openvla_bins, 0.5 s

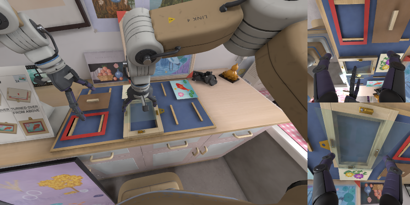R -62 21 464, -12 52 84, -96 15 -23, 124, tips 0 -70 146, 0 71 147. L -261 -5 409, 17 64 75, -17 -73 66, 126, tips 0 80 143, 0 -79 144. Base. Head -10 47. Camera 444, 0 -68 -73

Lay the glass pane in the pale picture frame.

129 135 136 128 128 128 220 128 128 128 128 128 128 128 128 128 128 128 128 255 128 128 128 128 128 128 128 128 128 128 128
